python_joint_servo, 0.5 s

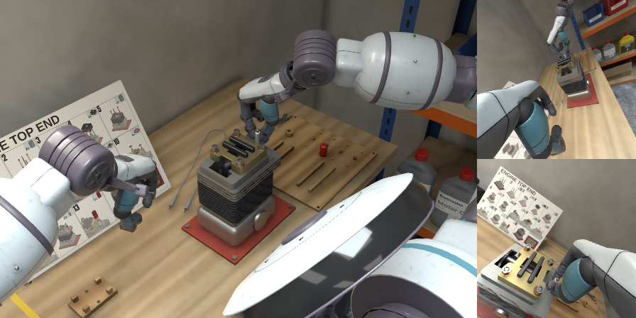R joints 11 102 41 124 85 -68 40, 636 -384 1041, 0 0 -100, 100 8 0, 0, tips 19 45 153, 24 71 156, 9 55 88. L joints 133 39 -76 119 90 -69 23, 618 -44 1047, 1 0 -100, -49 87 0, 12, tips 24 -35 134, 26 -81 136, 9 -54 93. Torso joints 290. Base. Camera -30 322 1786, 55 -53 -65, -70 -71 -1
right.servo_j([0.199, 1.772, 0.721, 2.156, 1.490, -1.185, 0.691])
right.gripper.move(0.000)
right.move_thumb(0.019, 0.045, 0.153)
right.move_index(0.024, 0.071, 0.156)
right.move_middle(0.009, 0.055, 0.088)
left.servo_j([2.323, 0.681, -1.320, 2.075, 1.579, -1.210, 0.395])
left.gripper.move(0.012)
left.move_thumb(0.024, -0.035, 0.134)
left.move_index(0.026, -0.081, 0.136)
left.move_middle(0.009, -0.054, 0.093)
torso.move(0.290)
base.move(0.000, 0.000, 0.000)

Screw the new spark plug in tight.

right.servo_j([0.200, 1.774, 0.721, 2.158, 1.491, -1.186, 0.695])
right.gripper.move(0.006)
right.move_thumb(0.022, 0.039, 0.153)
right.move_index(0.025, 0.075, 0.156)
left.move_thumb(0.024, -0.034, 0.134)
